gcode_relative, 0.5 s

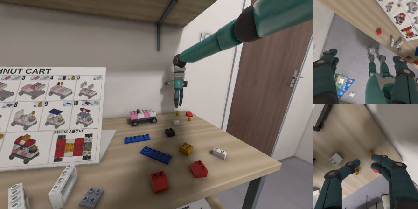R 498 -581 76, -1 0 -100, 36 -93 -1, 25, tips 0 -22 145, 12 21 146, -12 21 146. L 456 220 343, 0 0 -100, 0 -100 0, 126, tips 0 75 145, 12 -74 147, -12 -74 147. Base. Head -46 15. Camera 170 -67 239, 67 -69 -27, -72 -70 0

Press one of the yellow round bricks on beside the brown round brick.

T1 G91 G1 X7.1 Y-13.3 Z-6.6 A0.2 B0.0 C6.6 S25.9
T1 M100 (thumb) 0.0 -2.2 1.7
T1 M100 (index) 0.0 1.1 1.7
T1 M100 (middle) 0.0 1.1 1.7
